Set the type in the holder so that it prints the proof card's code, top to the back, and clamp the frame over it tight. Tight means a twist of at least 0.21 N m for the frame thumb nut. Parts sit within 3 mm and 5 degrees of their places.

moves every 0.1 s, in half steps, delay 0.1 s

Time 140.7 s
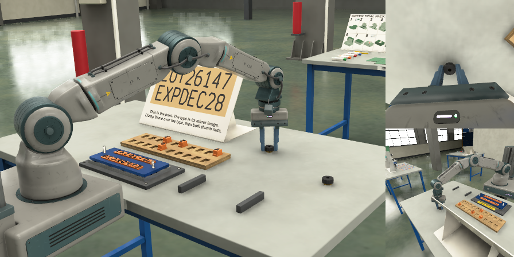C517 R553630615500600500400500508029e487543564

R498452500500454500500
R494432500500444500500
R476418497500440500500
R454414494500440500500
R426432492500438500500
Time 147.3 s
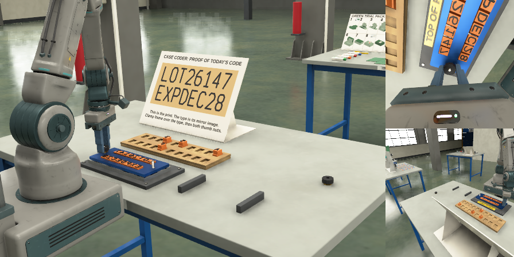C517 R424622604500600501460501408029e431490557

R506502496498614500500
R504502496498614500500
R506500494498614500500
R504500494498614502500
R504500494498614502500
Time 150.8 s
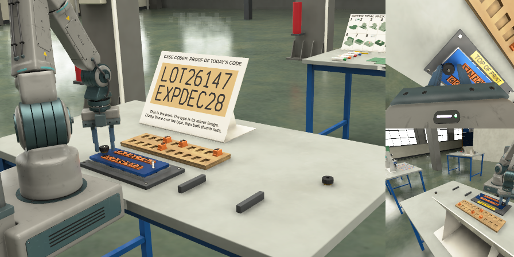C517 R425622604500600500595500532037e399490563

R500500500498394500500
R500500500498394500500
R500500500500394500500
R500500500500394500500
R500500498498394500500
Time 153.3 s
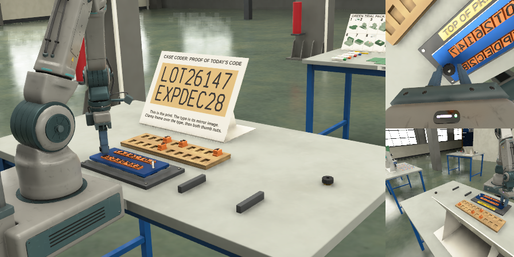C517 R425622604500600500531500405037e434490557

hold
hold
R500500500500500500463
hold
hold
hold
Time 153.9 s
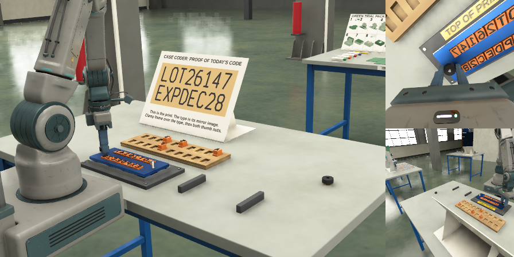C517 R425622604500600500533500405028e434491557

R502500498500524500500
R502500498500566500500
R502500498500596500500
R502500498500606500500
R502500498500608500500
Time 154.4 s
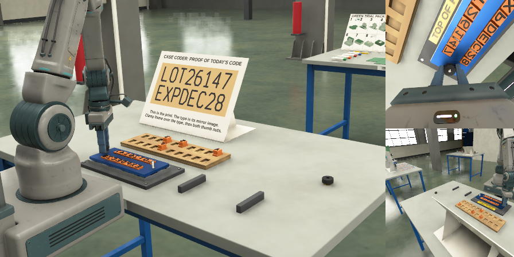C517 R425622604500600500483500401028e431490557

R502500498500608500500
R502500498500608500500
R502500498500608500500
R502500498500608500500
R502500498500608500500
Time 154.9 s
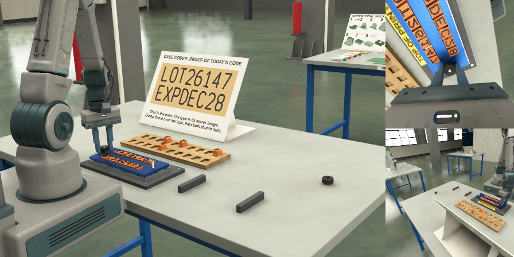C517 R424622604500600500405500469028e422489559

R502498498500608500500
R504498498500608500500
R504498498500608500500
R504498498500608500500
R504498498502608500500
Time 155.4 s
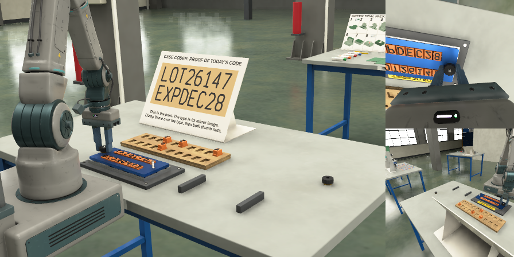C517 R424622604500600500416500554028e417489560

R504498498502608500500
R504498498502608500500
R504498498502608500500
R504498498502608500500
R506496500502608500500
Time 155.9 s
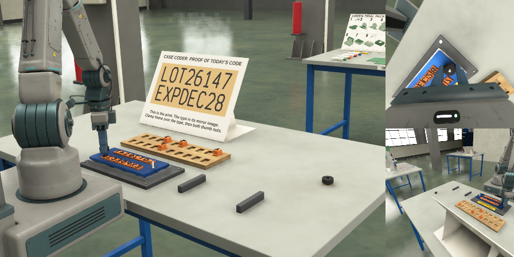C517 R424622604500600499499501600028e410489561

R506496500502608500500
R506496500502608498500
R506496500502608498500
R506496500502608498500
R506496500502608498500
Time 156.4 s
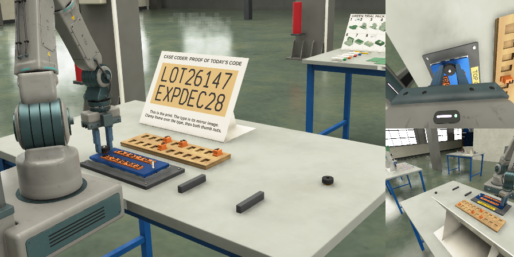C517 R424623604499600499583501556028e402490563

R506494500502608498500
R506494500502608498500
R506494500502608498500
R506494500502584498500
R506494500502542498500e472506499
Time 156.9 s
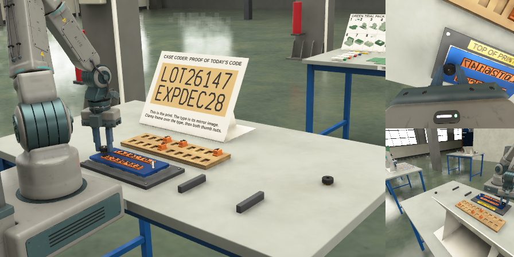C517 R424623604499600500591501459028e392493565

hold
hold
hold
R506494500502502498515
R506494500500502498508
R504494500500500498500
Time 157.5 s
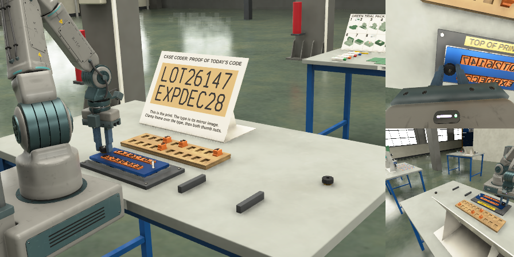C517 R424623604499600500589501454038e390493565

hold
R500500500500474500500
R500500498500430500500
R500500498500400498500
R500500498498390498500
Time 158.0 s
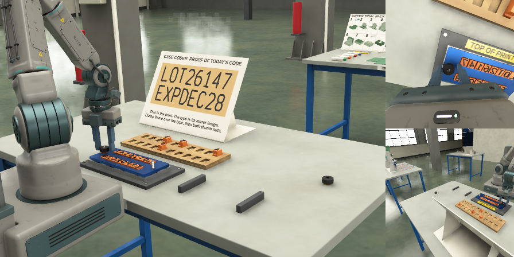C517 R425622604500600500597500475036e393492564

R500500500498388500500
R500502500498386500500
R500500500500388500500
R500500500500388500500
R500500500498388500500
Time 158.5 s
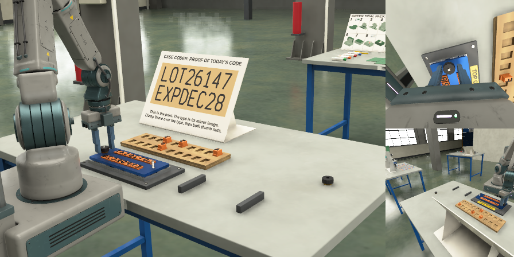C517 R425622604500600500563499578036e404490562

R500500500498388500500
R500500500498388500500
R500500498500388500500
R500500500500388500500
R500500500498388500500
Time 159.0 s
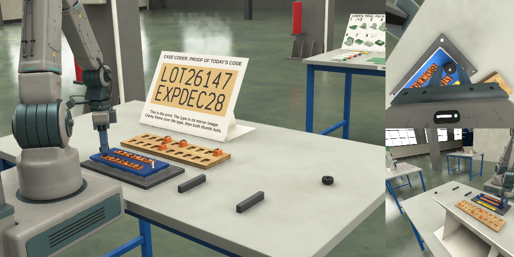C517 R425622604500600500464500593036e412489560

R500500500498388500500
R500500500500388500500
R500500498500388500500
R500500498500388500500
R500500500498388500500
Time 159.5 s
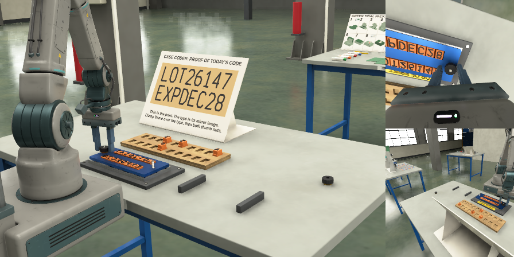C517 R425622604500600500401500516036e419489559

R500500500498388500500
R498500500500388500500
R500500500500388500500
R500500500500388500500
R500500500500388500500
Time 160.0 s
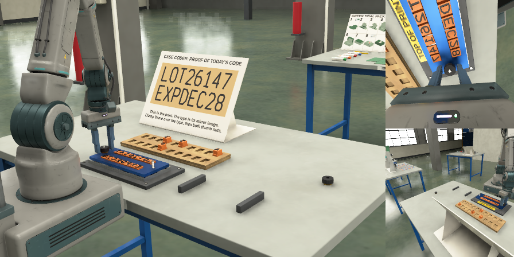C517 R425622604500600500436500423036e426489558

R500500498500388500500
R500500498500388500500
R500500500500412500500
R500500500500456500500
hold
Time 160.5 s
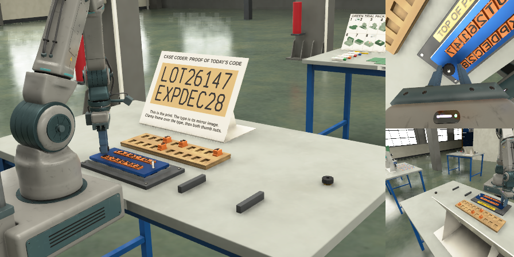C517 R425622604501600500521500402036e433490557

hold
hold
R500500500500500500463
hold
hold
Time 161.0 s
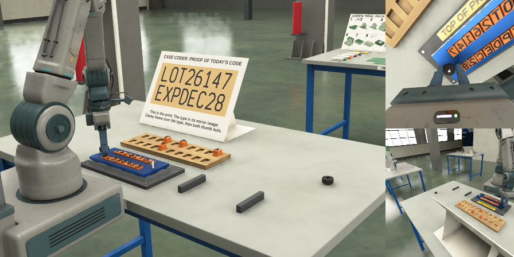C517 R425622604501600500523500403029e433490557

hold
R500500498500524500500
R500500498500566502500
R500500498500596502500
R502500498500606500500
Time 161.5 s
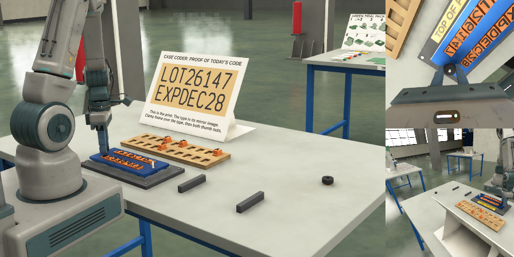C517 R425622604500600500492500400029e431490557

R502500498500608500500
R502500498500606500500
R502500498500606500500
R502500498500606500500
R502500498500606500500
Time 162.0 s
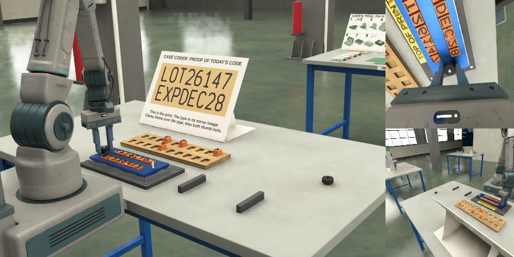C517 R425622604500600500408500460029e422489558

R502500500500606500500
R502498500500606500500
R504498500500606500500
R504498500500608500500
R504498500500608500500
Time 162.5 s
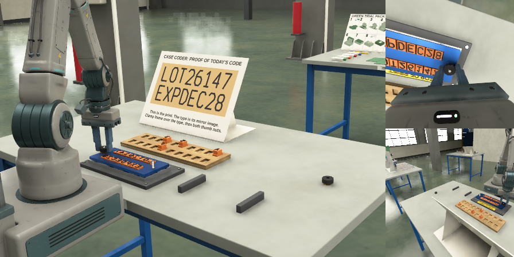C517 R424622604500600500411500545029e417489559

R504498500502606500500
R504498500502606500500
R506498500502606500500
R506498500502606500500
R506498500502606500500
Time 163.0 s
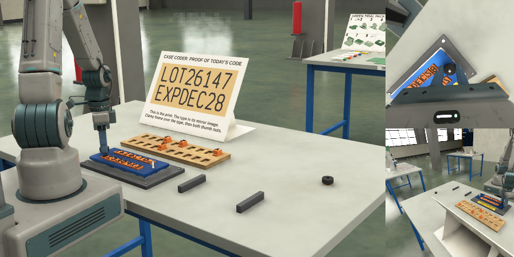C517 R424622604500600499488501599029e410489561

R506496500502606500500
R506496498502606498500
R506496498502606498500
R506496498502608498500
R506496498502608498500
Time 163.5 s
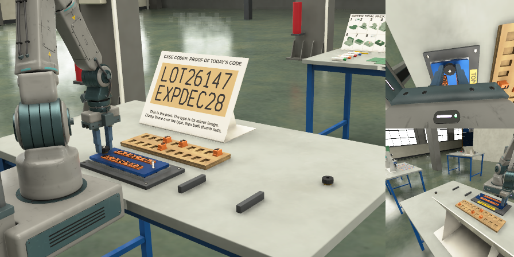C517 R424623604499600499576501565029e403490562

R506496498502606498500
R506494498502606498500e456508505
R506494498502606498500
R506494498502606498500
R506494498502582498500e456512503
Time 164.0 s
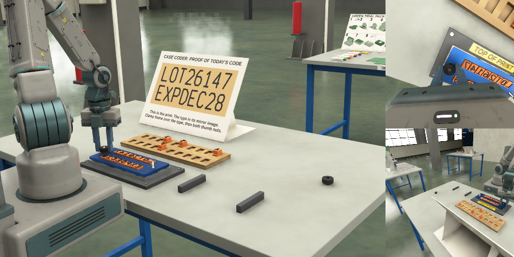C517 R424623604499600500596501472029e394492565

R506494500500542498500
hold
hold
R506494500500498498514
R506494500500498498508
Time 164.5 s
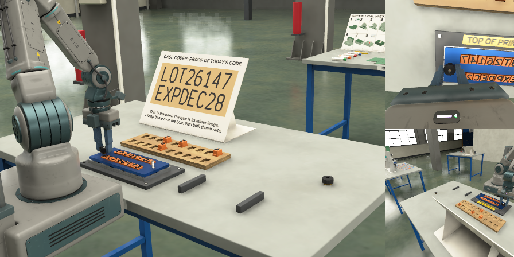C517 R424623604499600500584501446032e388494566

R502496498500492498500
R498500500500456498500
R498502498498416500500
R502500498498396500500
R502500500498394500500
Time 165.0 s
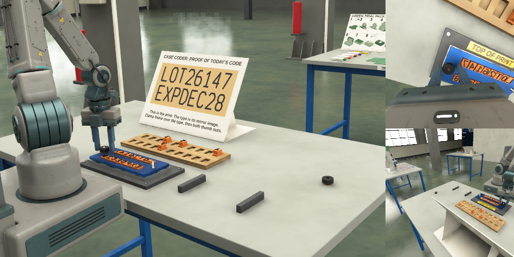C517 R425622604500600500600500495037e393492564

R500500500498394500500
R500500500500394500500
R500500500500394500500
R500500498500394500500
R500500500500394500500
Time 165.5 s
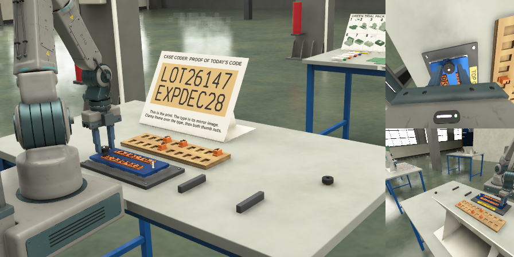C517 R425622604500600500567500574037e401490563

R500500500498394500500
R500500500498394500500
R498500500500394500500
R500500500500394500500
R500500498500392500500
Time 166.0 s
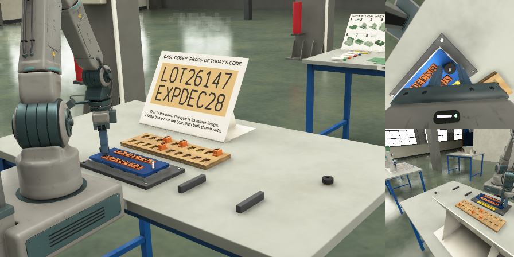C517 R425622604500600500465500594037e410489561

R500500500498394500500
R500500500498394500500
R500500500500394500500
R500500500500394500500
R500500498500394500500
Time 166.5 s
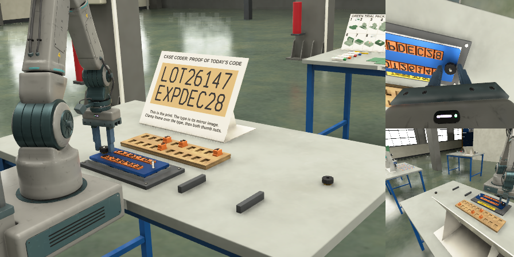C517 R425622604500600500405500532037e416489560

R500500498500394500500
R500500500500394500500
R500500500500394500500
R500500500500394500500
R500500498500394500500
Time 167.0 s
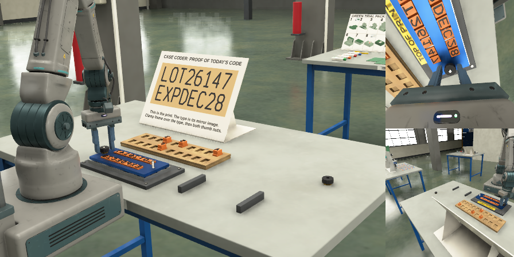C517 R425622604500600500427500431037e425489558

R498500500500394500500e520504497
R498500500500394500500
R500500500500392500500
R502500500500400500500
R500500500500438500500
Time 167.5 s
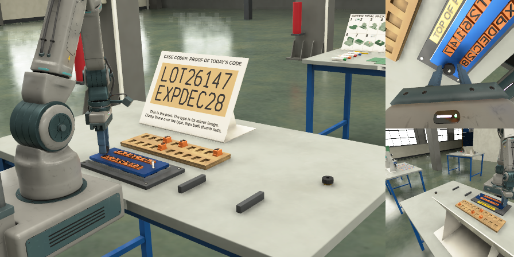C517 R425622604500600500508500400037e430490557

R498500500500478500500
hold
hold
R502500500500500500463
hold
